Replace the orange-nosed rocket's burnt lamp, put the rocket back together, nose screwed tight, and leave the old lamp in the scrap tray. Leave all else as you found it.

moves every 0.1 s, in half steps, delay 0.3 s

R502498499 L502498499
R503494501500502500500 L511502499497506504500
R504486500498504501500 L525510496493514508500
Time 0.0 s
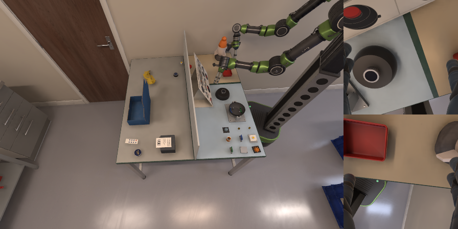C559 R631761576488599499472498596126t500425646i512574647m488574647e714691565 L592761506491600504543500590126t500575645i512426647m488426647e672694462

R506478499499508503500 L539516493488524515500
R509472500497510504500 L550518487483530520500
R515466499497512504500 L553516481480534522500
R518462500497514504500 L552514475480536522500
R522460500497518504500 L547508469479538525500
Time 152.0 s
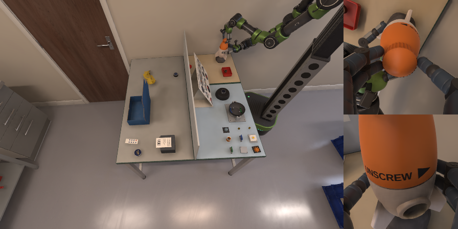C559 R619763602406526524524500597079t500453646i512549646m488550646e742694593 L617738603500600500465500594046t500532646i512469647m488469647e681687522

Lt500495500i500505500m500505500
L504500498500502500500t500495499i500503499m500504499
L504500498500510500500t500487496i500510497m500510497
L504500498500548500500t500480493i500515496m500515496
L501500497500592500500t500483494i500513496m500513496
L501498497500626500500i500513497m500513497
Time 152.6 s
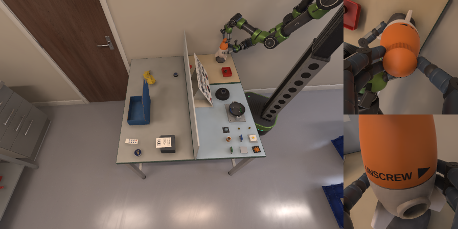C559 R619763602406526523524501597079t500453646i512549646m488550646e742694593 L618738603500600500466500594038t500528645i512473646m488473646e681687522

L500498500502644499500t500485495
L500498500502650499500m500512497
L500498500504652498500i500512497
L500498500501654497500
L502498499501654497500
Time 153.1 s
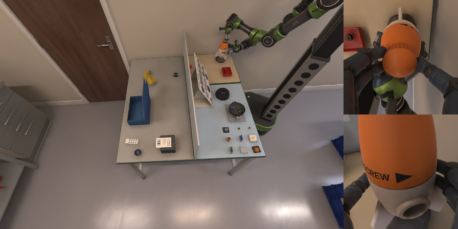C559 R619763602406526524525500597079t500453646i512549646m488550646e742694593 L618738603499600498531502595036t500527644i512473646m488474646e673682527

L502498499501654497500
L504498500500646496500
L504498500498606496500
L506496499498562496500
hold
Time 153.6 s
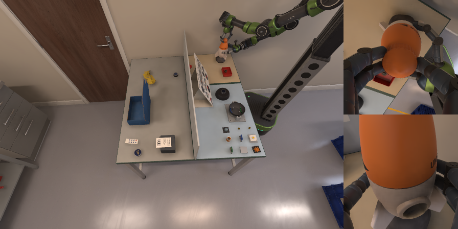C559 R619763602406526524525500597079t500453646i512549646m488550646e741694593 L617738603498600501598502521036t500527644i512474646m488474646e661667540

hold
hold
hold
Rt500528496i500477498m500479499 L502498499500498500500t500488497i500509498m500509498
L502498499500490500500t500496499i500503499m500503499
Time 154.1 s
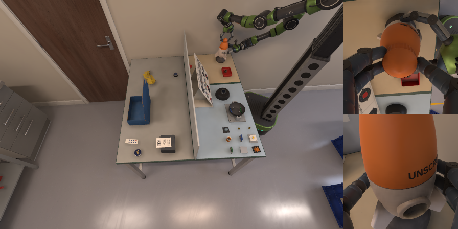C559 R619763602406526524525501597079t500453646i512549646m488550646e742695593 L618738603500600500599500485036t500527644i512473646m488474646e658661544

L502498499500450500500t500501500i500499500m500499500
L500498500500408500500t500502500i500498500m500498500
L501498497500372500500t500502500i500497500m500497500
L503498496500356500500m500498500
L504498495502352499500
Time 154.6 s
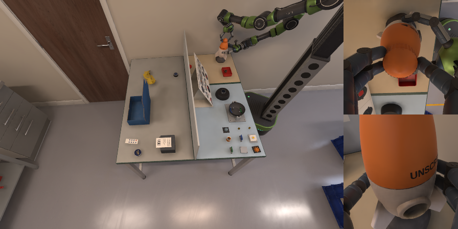C559 R619763602406526523524501597079t500453645i512549646m488550646e742694593 L618738603500600500600500505040t500530645i512472646m488472646e660665541

L505498497502350499500
L505498497502348499500
L504498498503348501500
L504496500503348501500
L504496500504358503500
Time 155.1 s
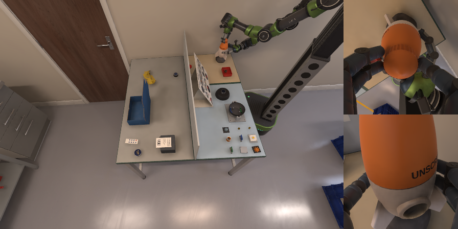C559 R619763602406526523524500597079t500454645i512549646m488550646e742694593 L617738603500600498540502591044t500531645i512470646m488470646e671680528

L504496503505396502500
L503496501505440502500
L503498501
Li500499500m500499500
Lt500501500
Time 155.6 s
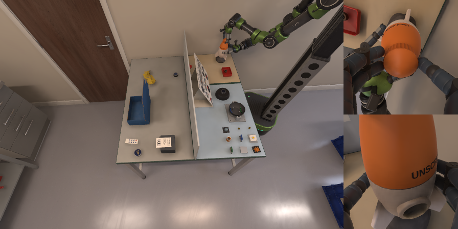C559 R619763602406526524524500597079t500454645i512549646m488550646e742694593 L618738603500600500467500594044t500531645i512470646m488470646e681687522

Lt500501501
Lt500497501i500503501m500503501
Li500504501m500504501
Lt500495500i500504500m500504500
L501500497498502501500t500495499i500503499m500503499
L501500497498510501500t500487496i500510497m500509497
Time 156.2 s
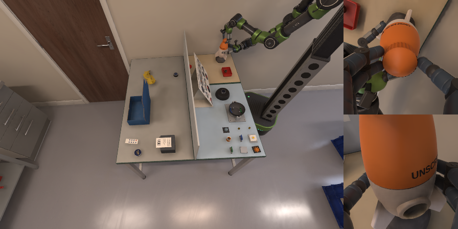C559 R619763602406526524524500597079t500453645i512549646m488550646e742694593 L618738603500600500465500594041t500530646i512471647m488471647e682687522

L501500497498548501500t500480493i500515496m500514496
L501498497500592500500t500482494i500513496
L501498497500626500500t500483495i500514497
L500498500502644499500t500484495i500513497
L500498500502650499500m500512497
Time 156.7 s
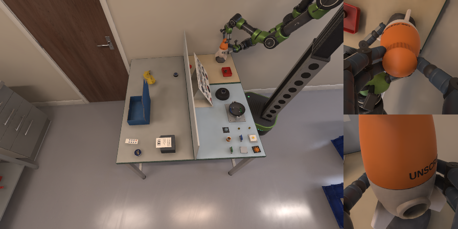C559 R619763602406526524524500597079t500453645i512549646m488550646e742694593 L618738603500600499484501599036t500527645i512473646m488474646e680686523

L500498500501654497500t500485496
L500498500501654497500
L500498500501654497500i500512497m500511497
L500498500501654497500
L503498501500646496500t500486496
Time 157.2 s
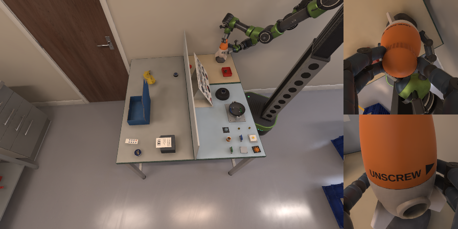C559 R619763602406526524525500597079t500453645i512549646m488550646e741694593 L618738603498600499581502559036t500527645i512473646m488474646e668677531

L504498500500606496500
L506498499498562496500
hold
hold
L502496499500504500500
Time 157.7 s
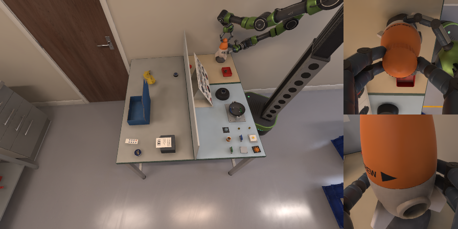C559 R619763602406526524525501597079t500453645i512549646m488550646e741694593 L617738603500600501599500489036t500527645i512473646m488474646e658662544

hold
hold
L503498501500498500500t500489497i500509498m500509498
L503498501500490500500t500496499i500503499m500503499
L500498500501450502500t500501500i500499500m500499500
L500498500501408502500t500502500i500498500m500498500
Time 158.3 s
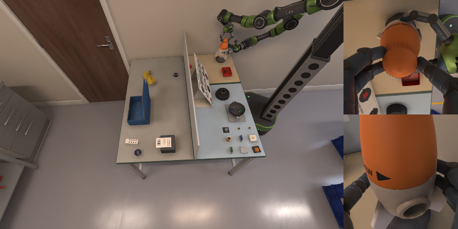C559 R619763602406526524525501597079t500454645i512549646m488550646e742694593 L618738603500600500599500485037t500527645i512473646m488474646e658661545

L502498499501374502500t500502500i500497500m500497500
L503498496502356499500
L505496497502350499500
L505496497504348498500
L505496497504348498500
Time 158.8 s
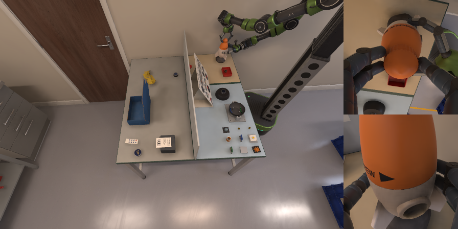C559 R619763602406526523524500597079t500453645i512549646m488550646e742694593 L617738603498600499591502541043t500531645i512470646m488471646e664672536

L505498497504348500500
L504498500503350501500
L504498500503358501500
L504496503504396503500
L502496504504440503500
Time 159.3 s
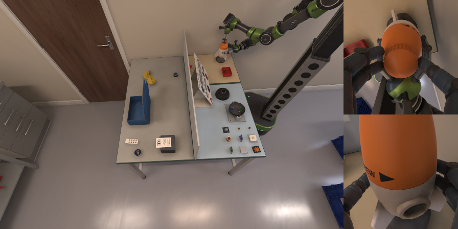C559 R619763602406526523524500597079t500453645i512549646m488550646e742694593 L617738602500600498510502599044t500531645i512470646m488470646e677684524

hold
hold
Lt500501500i500499500m500499500
hold
Lt500497501i500504501m500503501
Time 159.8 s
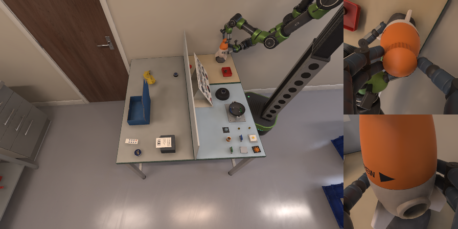C559 R619763602406526523524500597079t500453645i512549646m488550646e742694593 L618738603500600500466500594044t500531645i512470646m488470646e681687522

L503500496m500504501
Lt500496500i500505500m500504500
Lt500495500i500500499m500505500
L502500499500508500500t500494499i500505499m500504499
L502500499500540500500t500485495i500512497m500511497
L501500497500578500500t500477491i500519494m500518494
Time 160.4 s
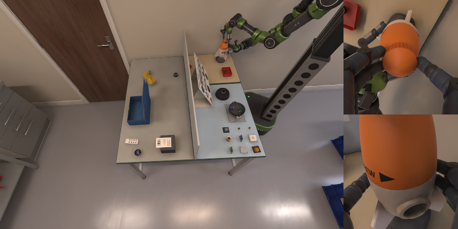C559 R619763602406526524524500597079t500453645i512549646m488550646e742694593 L618738603500600500465500594040t500529646i512472647m488472647e682687522

L501500497500608500500t500476490i500520494m500519494
L501498497502622499500t500476491i500520494m500519494
L500498500502628499500
L500498500502630499500
L500498500501630497500
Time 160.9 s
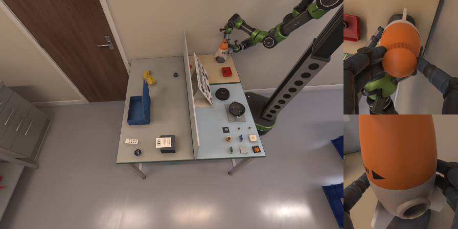C559 R619763602406526524525500597079t500453645i512549646m488550646e742694593 L618738603499600499513501599036t500526644i512473646m488474646e677684524

L500498500501624497500
L502498499501592497500
hold
hold
hold
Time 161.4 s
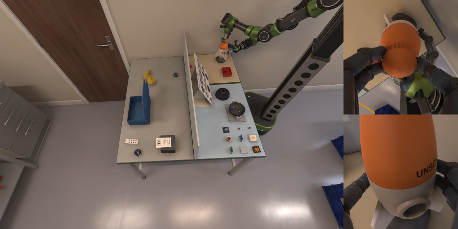C559 R619763602406526524525500597079t500453645i512549646m488550646e741694593 L618738603499600500582501557036t500526644i512473646m488474646e666675533

hold
hold
L500496500500518500500
L500498500500534500500
L500498500500548500500
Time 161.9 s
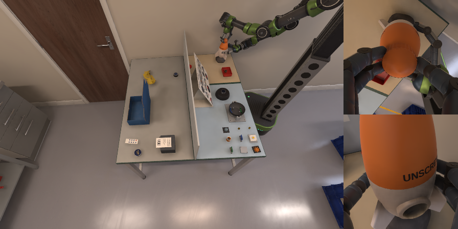C559 R619763602406526524525500597079t500453645i512549646m488550646e742694593 L618738603500600500587500549036t500526644i512473646m488474646e665673534

L502498499502552499500
L502498499502554499500
L502498499500552500500
L502496499500540500500
hold
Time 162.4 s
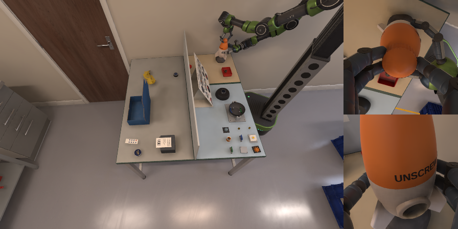C559 R619763602407526524525501597079t500453646i512549646m488550646e742694593 L618738603499600500598500522035t500526644i512473646m488474646e662669538

hold
hold
hold
hold
Rt500514499i500488500m500489500 L504498498500506500500t500488497i500510498m500509498
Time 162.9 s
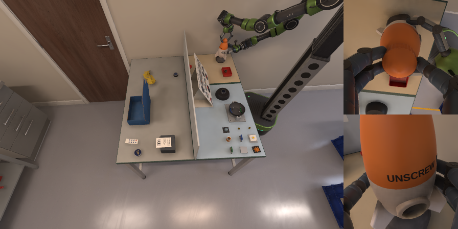C559 R619763602407526525526501597079t500453646i512549646m488550646e742695593 L618738603500600500600500510035t500526644i512473646m488474646e660666540

Rt500499500i500500501m500500501 Lt500500499i500501500m500501500
R504500498500496500500t500499500i500501500m500501500 Lt500501500i500499500m500499500
R504498498t500498500i500502500m500502500 L502496499t500502500i500497500m500497500
R513494495500498500500t500497500i500503500m500503500 L502490499500488500500t500502500i500496500m500496500
R529490491t500491500i500507500m500507500 L502480499500474500500t500508500i500492500m500492500
R549486486t500483500i500514500m500515500 L503468496502472499500t500518500i500485500m500484500
R565480482t500484500i500514500 L504458495504476500500t500522500i500481500m500481500
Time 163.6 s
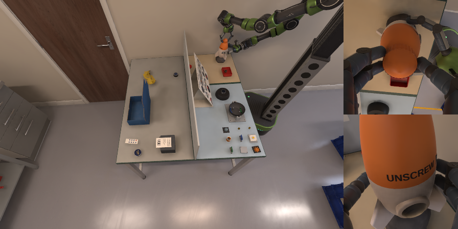C559 R620763602406526524525501597086t500450646i512552646m488554646e742695593 L617738603500600500599500511043t500531645i512470646m488470646e660666541

R579476479t500488499i500510500m500509500 L509448491511476503500t500515500m500485500
R590472478 L512444485515470508500t500507500
R592472477t500498500 L520446474520464508500
R589474476 L527452466523462509500
R577476480 L534460457523462509500i500499500
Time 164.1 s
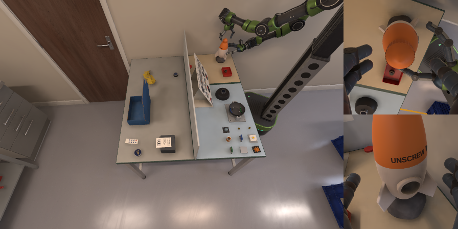C559 R632760599407526524525501597119t500432645i512568646m488568646e759696589 L618730603498600504596501527083t500551645i512451647m488451647e665673535

R563480483 L539466453523460510500
R541486488 L541474449523460510500
L543478448523460510500
L543482448523462509500
R502498499 L540486452522464507500
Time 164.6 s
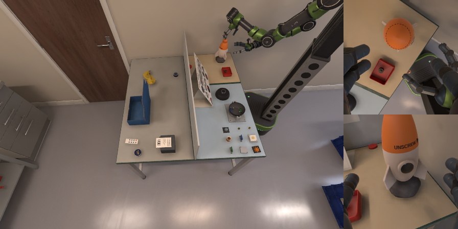C559 R647756595406526524525501597120t500431646i512568646m488568646e775695587 L625722594487597519584501554085t500552645i512450647m488450647e678687520

L530490466516474505500
L518494479
hold
hold
hold
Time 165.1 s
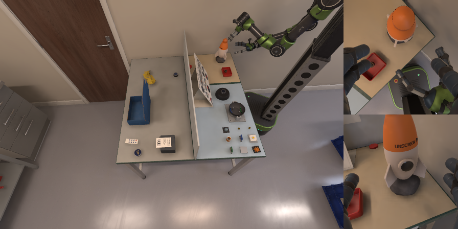C559 R647756595406526524525501597120t500431646i512568646m488568646e776695587 L630720587479594527572497569085t500552645i512450647m488450647e691693507

hold
hold
hold
hold
hold
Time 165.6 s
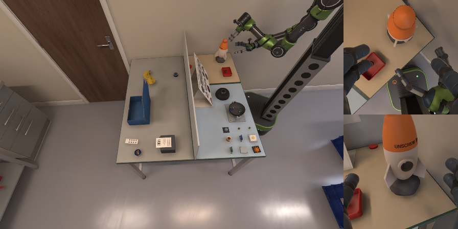C559 R647756595406526524525501597120t500431646i512568646m488568646e776695587 L630720587478594527572497569085t500552645i512450647m488450647e692694506

hold
hold
hold
hold
hold
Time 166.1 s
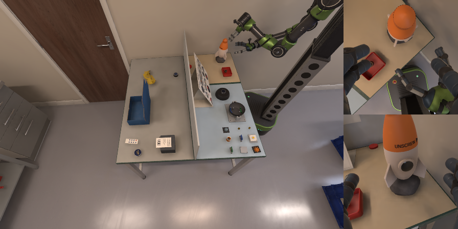C559 R647756595406526524525501597120t500431646i512568646m488568646e776695587 L630720587478594527572497569085t500552645i512450647m488450647e692694506

done
